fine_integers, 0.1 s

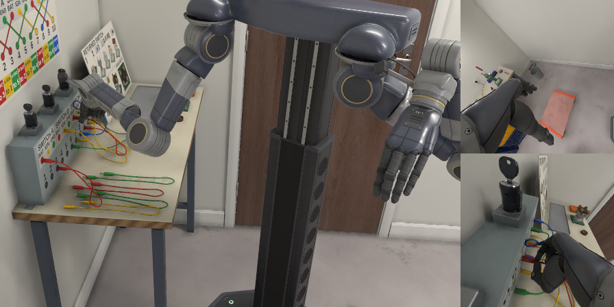R 122 -697 124, 17 -38 -91, -91 -41 0, 0, tips 16 36 106, 19 51 107, 7 45 63, -10 43 56, -22 42 51. L 264 369 405, 0 0 -100, -100 0 0, 96, tips 15 12 123, 21 -106 124, 4 -106 125, -13 -107 122, -28 -104 102. Base. Camera 1074 551 885, -72 -48 -50, -58 81 5
12232,-69742,12439,24044,-15496,5207,0,1632,3605,10578,1928,5130,10699,655,4462,6265,-1043,4307,5568,-2213,4217,5080,26396,36903,40536,22194,-22196,29,9600,1502,1201,12308,2110,-10567,12423,399,-10620,12530,-1255,-10690,12154,-2816,-10437,10222,0,0,0

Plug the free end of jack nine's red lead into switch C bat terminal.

12398,-69690,12579,24069,-15363,5331,0,1863,4682,9975,2137,4149,10103,652,4438,6336,-1061,4325,5531,-2143,4132,5075,26491,36754,40559,22200,-22208,-1,9600,1502,1201,12308,2111,-10567,12423,399,-10621,12530,-1255,-10690,12154,-2816,-10437,10222,11,-18,6
